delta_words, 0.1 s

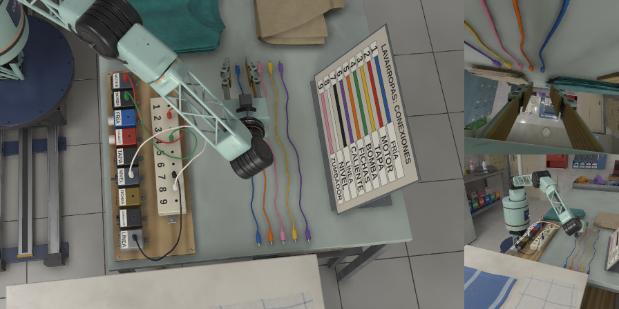R 79 1618 852, -8 33 94, -100 0 -9, 48. Base. Camera 1686, 4 94 34, 100 -4 0

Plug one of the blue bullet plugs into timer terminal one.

R right 2 down 14 away 1 tipnear 1 close 28 B500500500
